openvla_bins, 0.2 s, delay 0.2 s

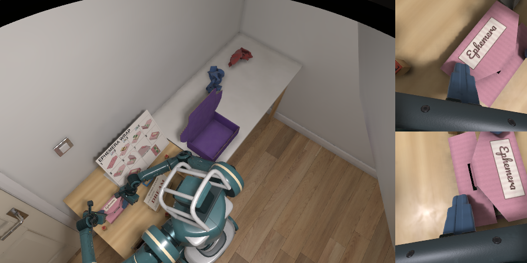R -419 428 1608, -37 79 49, -79 -55 27, 0. L -538 455 1580, 6 0 100, 99 15 -6, 0. Base. Camera 2461, 2 -50 -86

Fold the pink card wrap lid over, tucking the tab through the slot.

128 128 128 128 128 128 0 129 129 130 128 128 128 2 128 128 128
